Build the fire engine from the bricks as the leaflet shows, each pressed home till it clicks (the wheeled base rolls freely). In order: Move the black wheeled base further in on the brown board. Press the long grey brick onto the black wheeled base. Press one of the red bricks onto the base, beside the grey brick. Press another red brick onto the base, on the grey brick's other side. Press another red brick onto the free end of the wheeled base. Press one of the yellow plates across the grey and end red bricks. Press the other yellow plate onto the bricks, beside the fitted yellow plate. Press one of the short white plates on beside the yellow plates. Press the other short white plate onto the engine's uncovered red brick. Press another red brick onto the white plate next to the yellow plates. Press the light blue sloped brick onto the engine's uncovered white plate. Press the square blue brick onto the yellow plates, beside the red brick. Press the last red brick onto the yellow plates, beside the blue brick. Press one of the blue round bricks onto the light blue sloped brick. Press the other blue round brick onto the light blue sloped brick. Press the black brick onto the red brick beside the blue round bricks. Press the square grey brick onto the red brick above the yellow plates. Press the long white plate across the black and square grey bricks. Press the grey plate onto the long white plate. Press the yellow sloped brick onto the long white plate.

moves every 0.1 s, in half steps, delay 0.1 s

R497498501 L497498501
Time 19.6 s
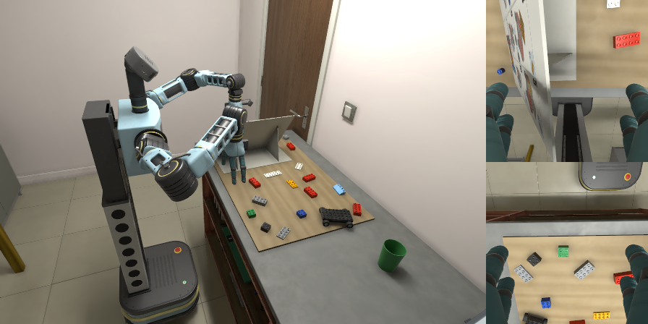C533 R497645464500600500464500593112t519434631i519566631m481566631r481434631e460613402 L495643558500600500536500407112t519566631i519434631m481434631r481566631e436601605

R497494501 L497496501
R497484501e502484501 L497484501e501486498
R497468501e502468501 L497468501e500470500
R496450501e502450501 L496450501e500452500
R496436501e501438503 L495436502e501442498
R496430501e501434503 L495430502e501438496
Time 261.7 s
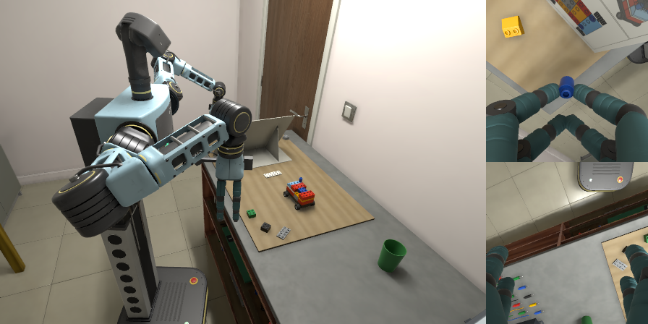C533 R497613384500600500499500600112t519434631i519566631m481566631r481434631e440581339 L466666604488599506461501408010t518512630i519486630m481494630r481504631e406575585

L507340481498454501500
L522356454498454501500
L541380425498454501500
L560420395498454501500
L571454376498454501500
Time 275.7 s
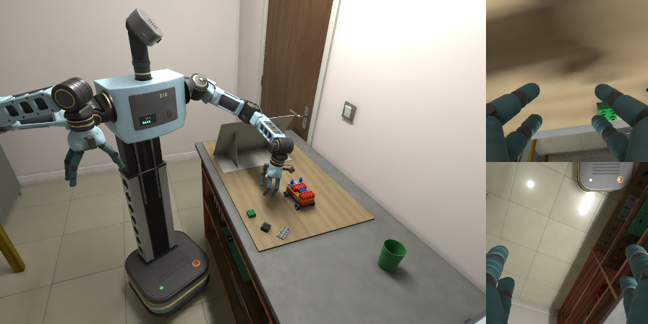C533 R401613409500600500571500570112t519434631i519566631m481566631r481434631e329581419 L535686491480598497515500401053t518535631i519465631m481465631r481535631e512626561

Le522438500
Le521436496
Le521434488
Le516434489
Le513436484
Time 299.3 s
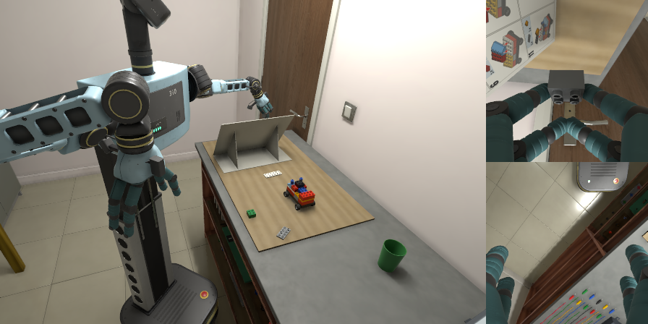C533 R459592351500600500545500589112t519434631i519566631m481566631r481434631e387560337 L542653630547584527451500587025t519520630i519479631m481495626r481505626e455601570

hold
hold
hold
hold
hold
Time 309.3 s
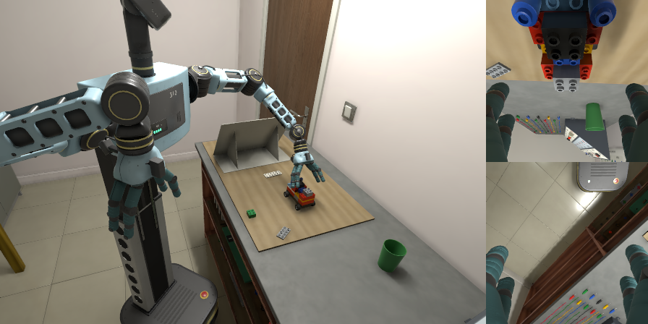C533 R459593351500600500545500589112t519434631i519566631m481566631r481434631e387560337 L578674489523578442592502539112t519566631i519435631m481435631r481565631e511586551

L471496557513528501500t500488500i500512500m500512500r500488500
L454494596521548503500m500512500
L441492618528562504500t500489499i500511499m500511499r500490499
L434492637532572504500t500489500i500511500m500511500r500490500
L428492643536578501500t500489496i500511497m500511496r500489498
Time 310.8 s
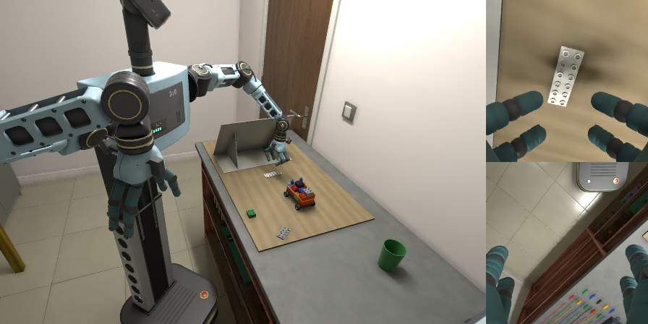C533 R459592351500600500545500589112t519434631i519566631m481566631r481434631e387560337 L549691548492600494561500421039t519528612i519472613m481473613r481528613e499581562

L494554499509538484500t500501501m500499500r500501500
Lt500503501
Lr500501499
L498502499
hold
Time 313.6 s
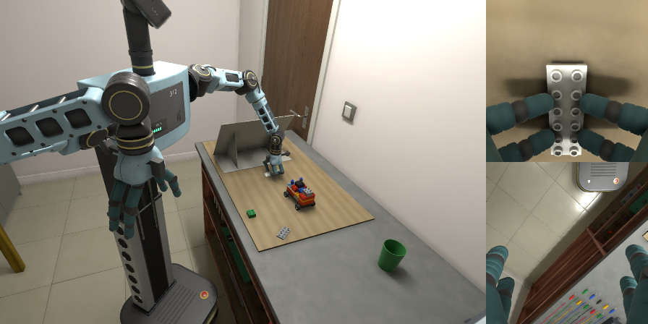C533 R459593351500600500545500589112t519434631i519566631m481566631r481434631e387560337 L548706548500600500544500410020t518518608i519481608m481481608r481518608e505588557

L499434497500484500500
L504416493500468500500
L512396475500444500500
L524386449500426500500
L540402415499414502500
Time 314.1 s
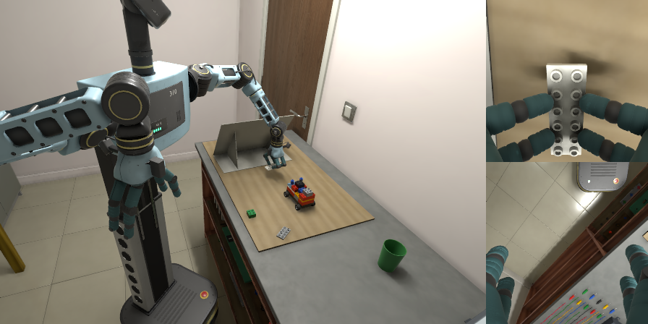C533 R459592351500600500545500589112t519434631i519566631m481566631r481434631e387560337 L549693547500600500555500417020t518518608i519481608m481481608r481518608e499581563

L557430385499408502500
L567462361499408502500
L573482351500406500500
L575492347500408500500e589524410
L574496349500406500500e587522397
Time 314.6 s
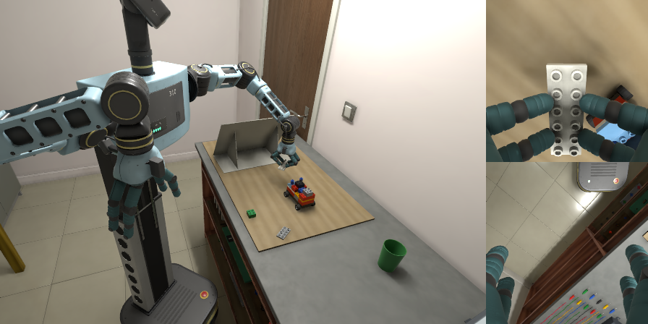C533 R459593351500600500545500589112t519434631i519566631m481566631r481434631e387560337 L559680526500600500593500462020t518518608i519481608m481481608r481518608e505582558

L568498357498406499500e577520394
L560500371498408499500
L549506395499420497500
L536512419501434498500
L523510451501456498500
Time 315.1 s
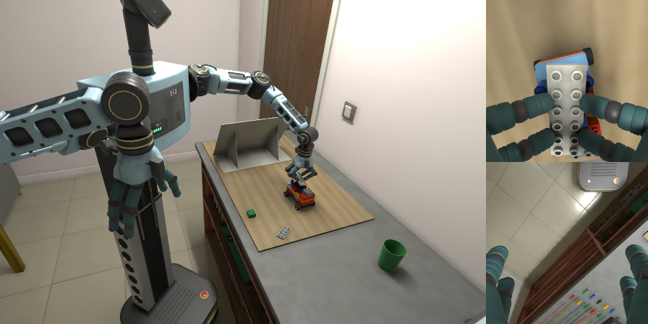C533 R459593351500600500545500589112t519434631i519566631m481566631r481434631e387560337 L573680499500600500597500523020t518518608i519481608m481481608r481518608e519586538

hold
hold
L498500499498498499500
hold
hold
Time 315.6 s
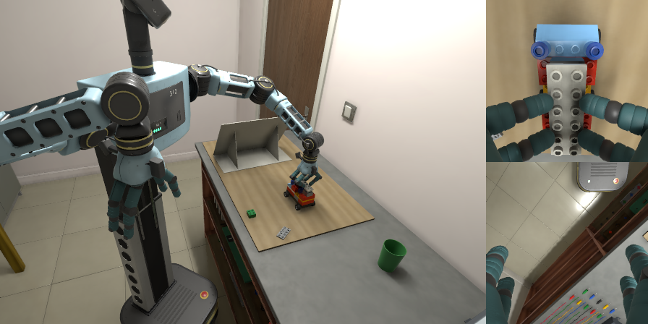C533 R459593351500600500545500589112t519434631i519566631m481566631r481434631e387560337 L576681493500600500591500541020t518518608i519481608m481481608r481518608e522588532

L499500502500500500500
L499502502502500501500
L499504502
L499506502
L497506501
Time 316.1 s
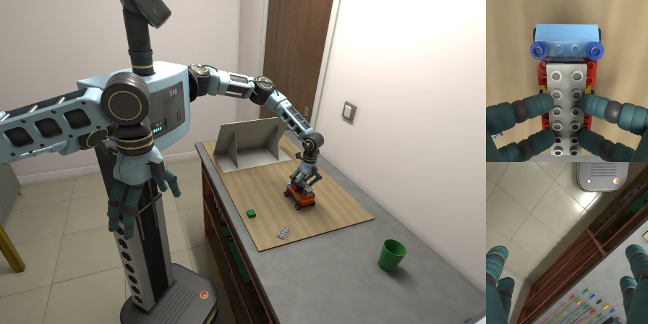C533 R459593351500600500545500589112t519434631i519566631m481566631r481434631e387560337 L576682493500600500591500541020t518518608i519481608m481481608r481518608e522588531

L497506501
L497510501
L499516502
L499522502
L501530503
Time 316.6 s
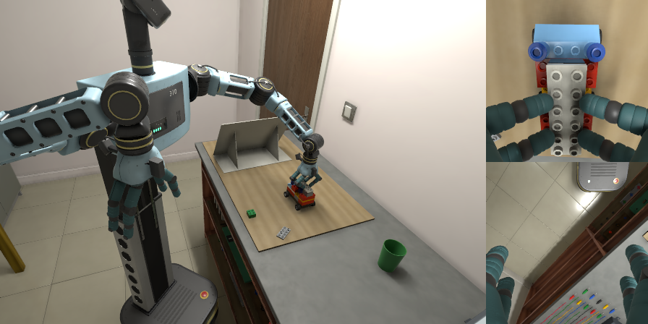C533 R458592351500600500545500589112t519434631i519566631m481566631r481434631e387560337 L576683493500600501591500541020t518518608i519481608m481481608r481518608e522589530

L501530503
hold
L498518504
L497510505
L497504505
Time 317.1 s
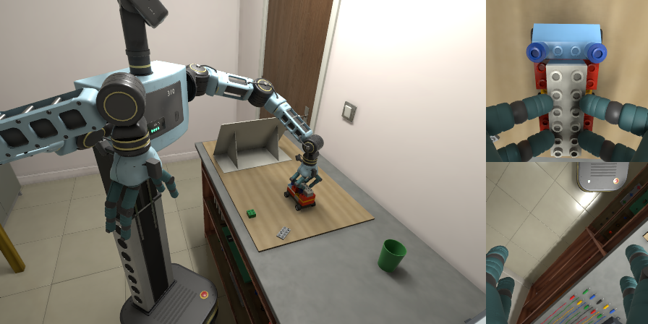C533 R458593350500600500545500589112t519434631i519566631m481566631r481434631e387560337 L577684492500600501591500541020t518518607i519481607m481481607r481518607e522590529

L497500505
hold
hold
hold
hold
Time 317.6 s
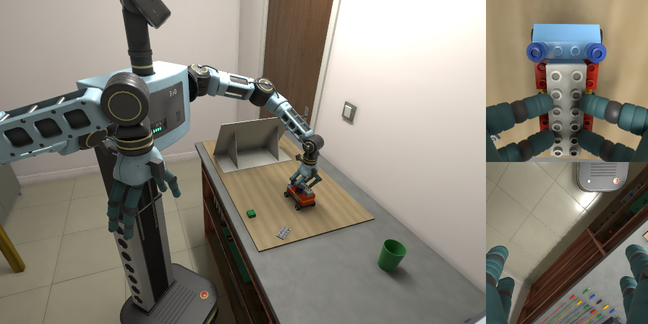C533 R459593351500600500545500589112t519434631i519566631m481566631r481434631e387560337 L576684493500600501591500541020t518517608i519481608m481481608r481517608e522590530

hold
hold
L498500504t500499499i500502499m500502499r500498499
L498498504t500501500i500500499m500500499r500501500
L499496502t500502500i500498500m500498500r500502500
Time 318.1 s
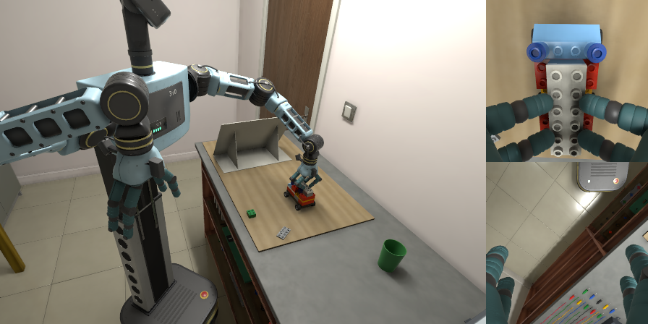C533 R458593351500600500545500589112t519434631i519566631m481566631r481434631e387560337 L576684493500600501591500541020t518517608i519481608m481481608r481518608e522590530

L497492501t500505500i500496500m500496500r500505500
L497480501t500509503i500492504m500492504r500508503
L495470497t500508504r500508504
L484472475500510500500
L469480449500522500500m500497502
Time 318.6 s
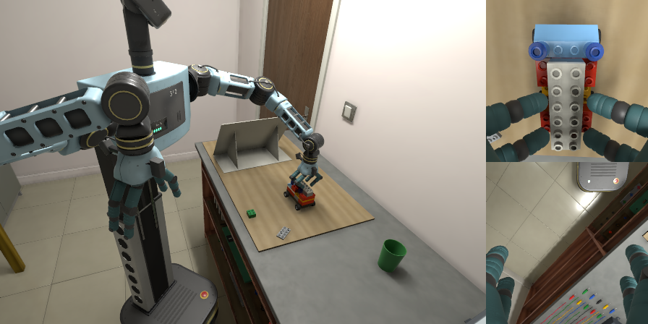C533 R459593351500600500545500589112t519434631i519566631m481566631r481434631e387560337 L576682493500600501591500541034t518525610i519475610m481475610r481524610e522588531

L453488415500536500500i500498501r500502501
L441492392500550500500
L431494373500558500500e516496450
L426494365498562499500e520498438
L424496360498562499500
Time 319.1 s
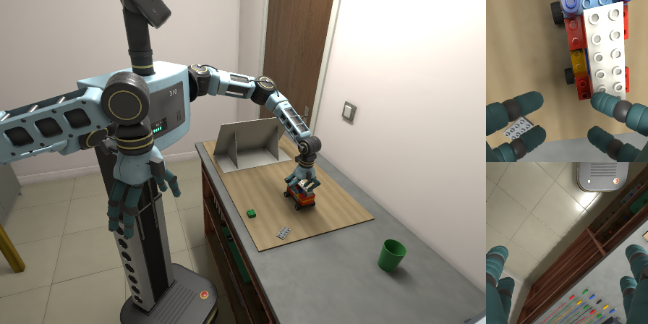C533 R459592351500600500545500589112t519434631i519566631m481566631r481434631e387560337 L570679480500600501598500522039t518527612i519472612m481473612r481527612e524587528

L425504363499562502500
L429528372499562502500
L437556387499562502500
L452584417498562499500
L469598449498560499500
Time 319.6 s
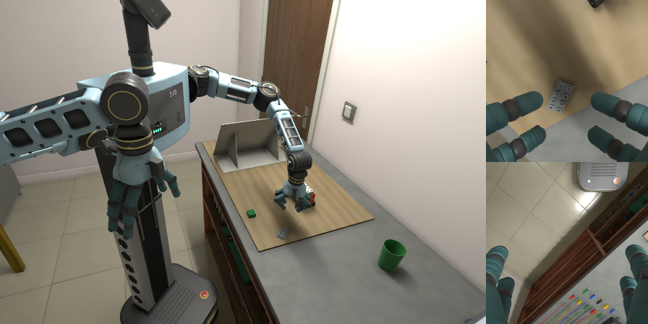C533 R458593351500600500545500589112t519434631i519566631m481566631r481434631e387560337 L555682451500600501597500476039t518527612i519472612m481473612r481527612e526590512

L484594475498554499500
L492578493498544499500
L497552501498530499500
hold
hold
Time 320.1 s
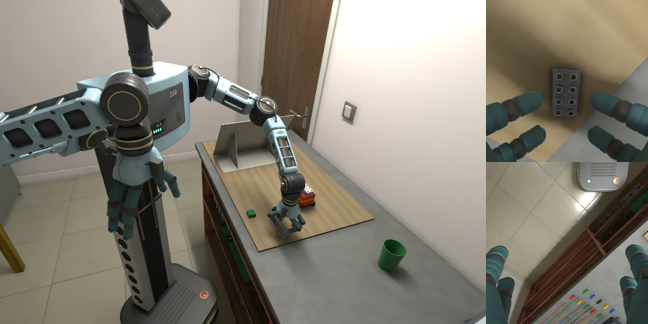C533 R458593350500600500545500589112t519434631i519566631m481566631r481434631e387560337 L551699444500600501583501445039t518527612i519472612m481473612r481527612e523600501

hold
hold
hold
L498522504t500498497i500503497m500502497r500498497
L497542505500498500500
L497550505t500498498m500502498r500497498
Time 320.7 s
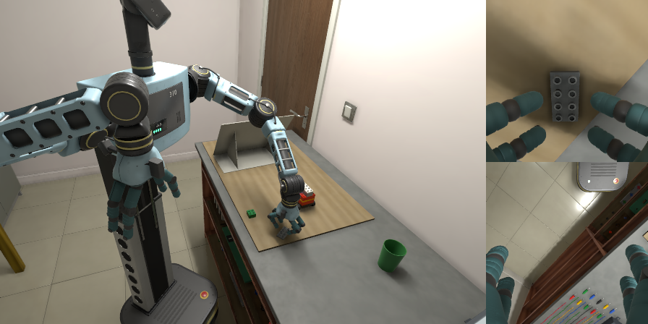C533 R458593350500600500545500589112t519434631i519566631m481566631r481434631e387560337 L551700444500600500582500442038t518527612i519473612m481473612r481527612e523601500

L497542505t500496499i500503499m500504499r500496499
L498526504t500495499i500504499m500504499r500496499
Lt500495500i500505500m500504500r500496500
Lt500495500i500505500m500505500r500495500
Lt500495500i500505500m500505500r500495500
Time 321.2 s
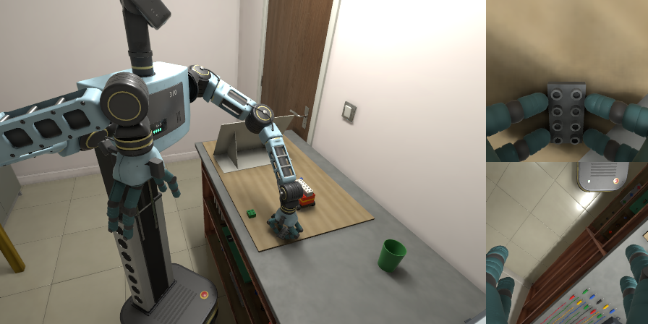C533 R458593350500600500545500589112t519434631i519566631m481566631r481434631e387560337 L551708445500600500582500443027t518521609i519478609m481478609r481522609e520606497

Lt500501500i500500499m500500499r500495500
Lt500499498i500502498m500502498r500498498
Lt500498498i500505497m500504497r500497497
Li500505498
hold
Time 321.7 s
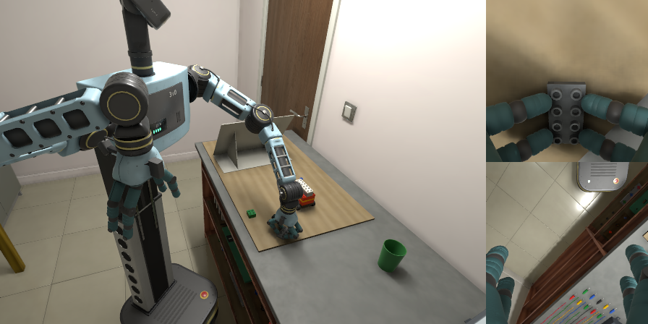C533 R458593350500600500545500589112t519434631i519566631m481566631r481434631e387560337 L551708445500600500582500443021t518518608i519481608m481481608r481518608e520606497

L498500504t500498500m500503499r500498499
L499494502
L499488502
L499480502t500498499
L498472504
L498462504
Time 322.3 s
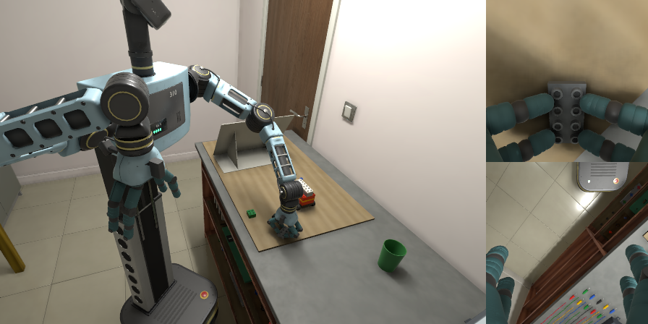C533 R459593350500600500545500589112t519434631i519566631m481566631r481434631e387560337 L551706445500600500582500443020t518518608i519482608m481482608r481518608e521605498

L498454504500498500500
L499438502500490500500
L502422505499478502500
L507402516499464502500
L517388532499450502500e521434557
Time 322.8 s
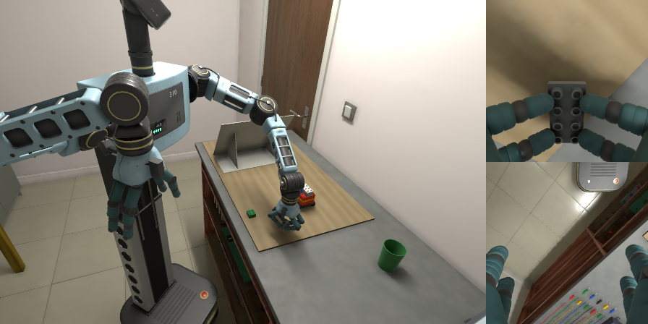C533 R458593350500600500545500589112t519434631i519566631m481566631r481434631e387560337 L551695445500600500586500448020t518518608i519482608m481482608r481518608e524599502

L534396562500442500500
L551414590500438500500
L565446614500438500500
L574470627499438502500
L578488632499438502500
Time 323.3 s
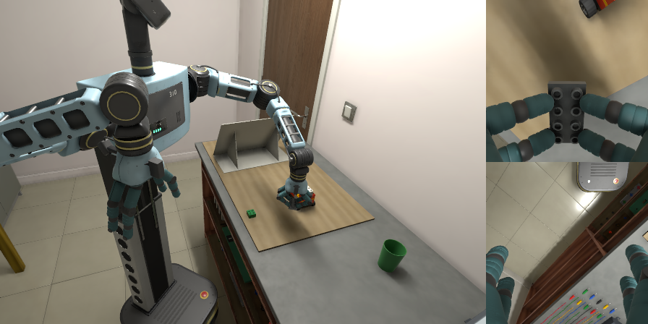C533 R458593351500600500545500589112t519434631i519566631m481566631r481434631e387560337 L559679459501600500599499484020t518518608i519482608m481482608r481518608e526588517

L578496632500438500500
L572500622502438501500
L563502610502440501500
L550508587500446500500
L537512569501456498500
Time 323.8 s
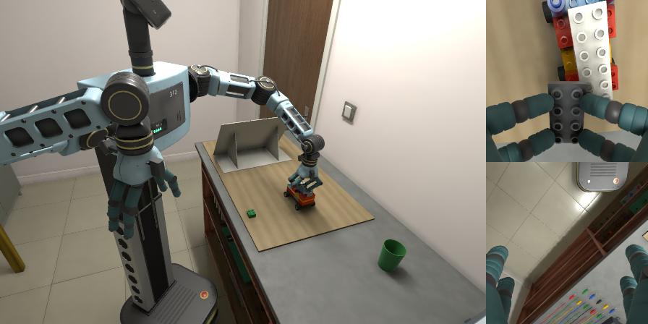C533 R459593351500600500545500589112t519434631i519566631m481566631r481434631e387560337 L574678482499600500597501526020t518518608i519482608m481482608r481518608e524587528

L522510542501472498500
hold
hold
hold
hold
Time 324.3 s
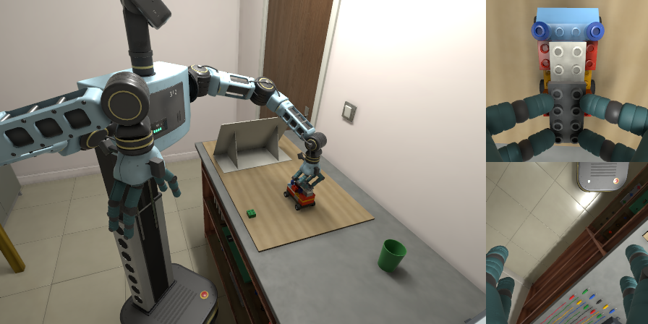C533 R459593351500600500545500589112t519434631i519566631m481566631r481434631e387560337 L578680489500600500591500541020t518518608i519482608m481482608r481518608e523589529

L499502502
L499504502502498501500
L499506502
L498506499
L498506499
L497506501
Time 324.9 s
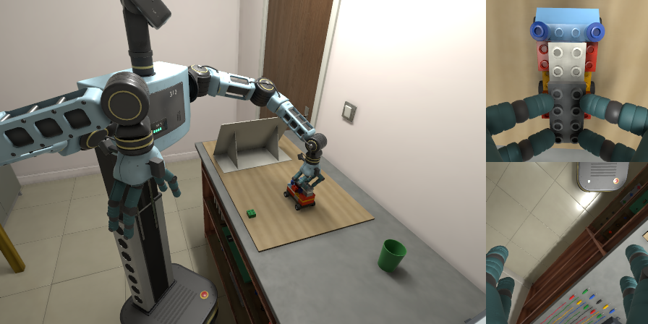C533 R459593351500600500545500589112t519434631i519566631m481566631r481434631e387560337 L578681489499600501591500542020t518518608i519482608m481482608r481518608e523589528

L499510502
L499516502
L499522502
L499530502
L501530503r500498500
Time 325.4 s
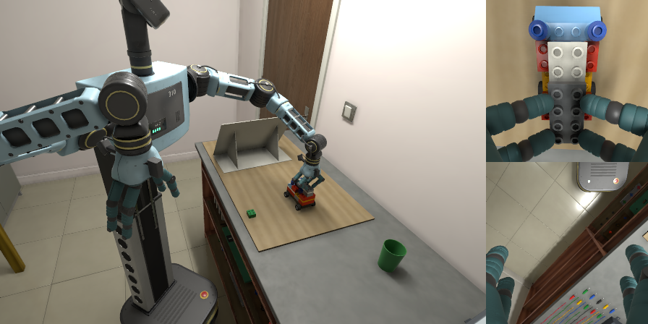C533 R458592351500600500545500589112t519434631i519566631m481566631r481434631e387560337 L578682489500600501591500542020t518518608i519482608m481482607r481518607e523590527

hold
L500516504
L496510507
L496504507
L496500507
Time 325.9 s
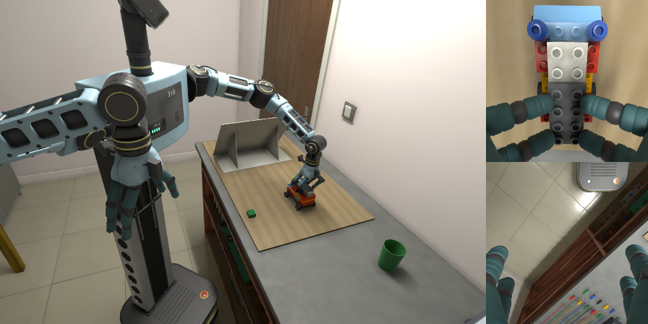C533 R458593350500600500545500589112t519434631i519566631m481566631r481434631e387560337 L578683489500600501591500542020t518518607i519482607m481482607r481518607e523591526

hold
hold
hold
hold
hold
